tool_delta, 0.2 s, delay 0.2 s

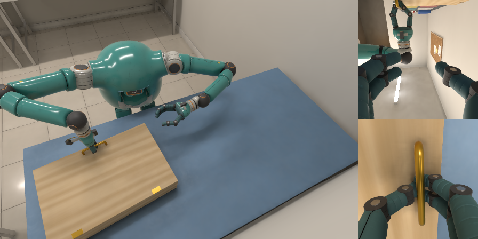R -359 904 452, -1 100 1, -51 -1 86, 0, tips 0 -2 143, 12 3 144, -12 3 144. L -40 791 556, -86 1 -50, 50 -7 -86, 46, tips 0 32 145, 12 -31 147, -12 -31 147. Base. Camera 1030, 4 82 57, 100 -5 0

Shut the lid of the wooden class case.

R500501502t500519487i500485492m500485492 L500499500500500500501t500500500i500500500m500500500 B500500500
